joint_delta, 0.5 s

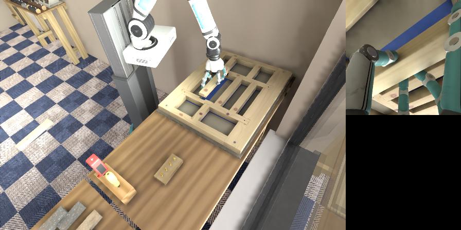R joints -4 27 130 -5 18 26, 473 19 90, 9 -2 -100, 95 -30 9, 36, tips 0 -27 146, 100 -32 140, 15 21 146, -15 21 145, -90 -29 145. Torso joints 732. Base. Camera 664 -886 900, -32 55 -77, 92 37 -11

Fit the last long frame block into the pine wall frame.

R496512507467471539485t500525485i500500500m502481493r496483494l499500500 B500500500
